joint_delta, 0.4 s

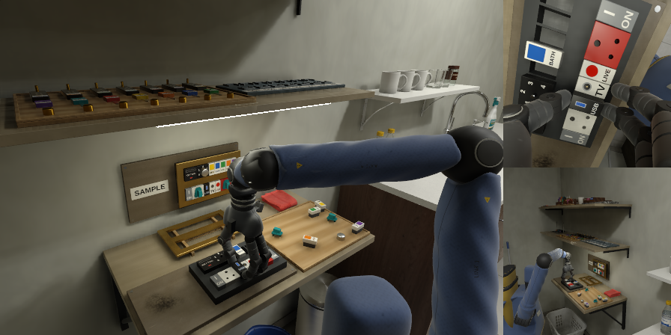R joints 158 12 -100 108 -65 64 -25, 429 137 62, -1 2 -100, -75 -66 -1, 45, tips 0 -32 177, 15 42 178, -15 29 179. Torso joints 186. Base. Camera -209 233 602, 91 -17 -38, -17 -98 2

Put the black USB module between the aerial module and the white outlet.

R491501505509504489513485t500509498i500499500m500478493 B500500500
